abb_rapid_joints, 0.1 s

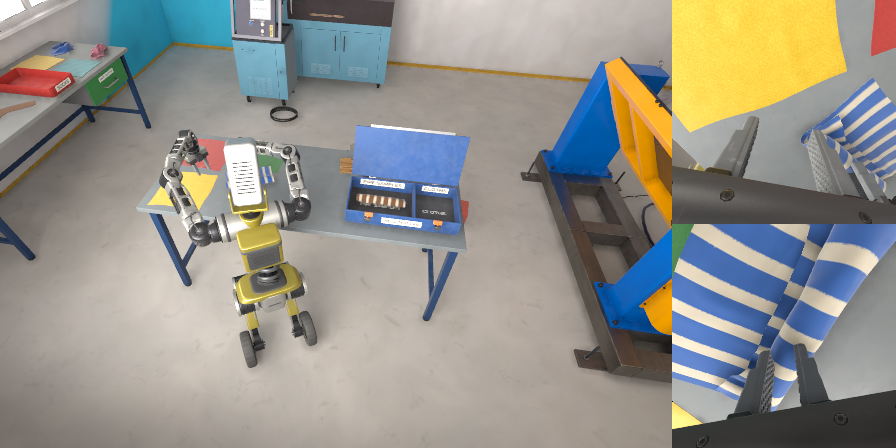R joints 110 12 -110 66 -65 84 105, 529 -55 49, 0 0 -100, -83 -56 0, 22. L joints 115 16 -118 46 -49 94 50, 565 153 123, -9 -15 -98, 43 -90 10, 50. Torso joints 231. Base. Camera -1125 105 1386, 63 -27 -73, -37 -93 2
T_ROB_R: MoveAbsJ [110.1,11.6,-110.3,66.2,-65.2,83.9,105.3], vmax, fine, tool0;
T_ROB_R: g_MoveTo 21.6;
T_ROB_L: MoveAbsJ [115.3,16.4,-117.6,46.1,-49.0,94.4,50.4], vmax, fine, tool0;
T_ROB_L: g_MoveTo 49.9;
Set_torso [230.8];
Set_base [0.0,0.0,0.0];

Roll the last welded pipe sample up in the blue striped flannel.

T_ROB_R: MoveAbsJ [109.8,11.7,-110.5,66.4,-65.4,83.5,105.4], vmax, fine, tool0;
T_ROB_L: MoveAbsJ [115.2,16.3,-117.6,45.8,-49.0,94.5,50.3], vmax, fine, tool0;
